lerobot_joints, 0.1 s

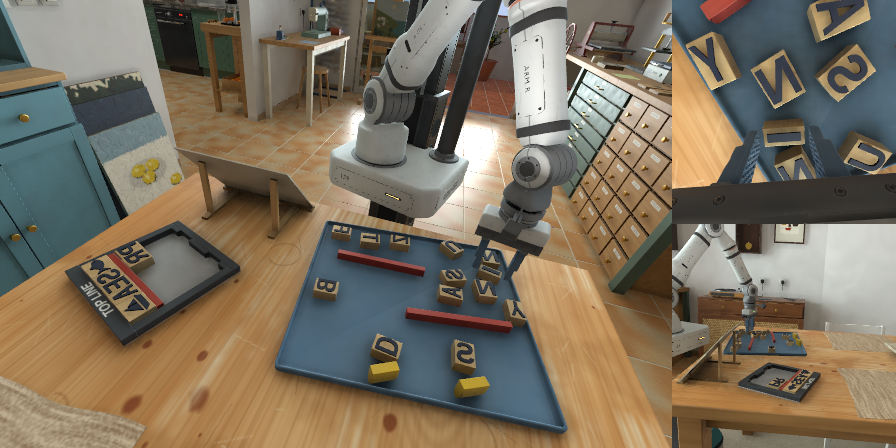R joints -61 31 119 0 30 56, 284 399 36, 0 1 -100, 8 -100 -1, 50. Torso joints 422. Base. Camera 865 386 460, -68 -43 -59, -58 81 8
{"j1.pos": -60.6, "j2.pos": 30.9, "j3.pos": 118.9, "j4.pos": 0.3, "j5.pos": 29.8, "j6.pos": 55.5, "grip.pos": 45, "t1.pos": 421.6, "forward.pos": 0.0, "left.pos": 0.0, "turn_left.pos": 0.0}

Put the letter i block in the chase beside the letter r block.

{"j1.pos": -60.6, "j2.pos": 30.9, "j3.pos": 118.9, "j4.pos": 0.2, "j5.pos": 29.7, "j6.pos": 55.6, "grip.pos": 30, "t1.pos": 421.6, "forward.pos": 0.0, "left.pos": 0.0, "turn_left.pos": 0.0}
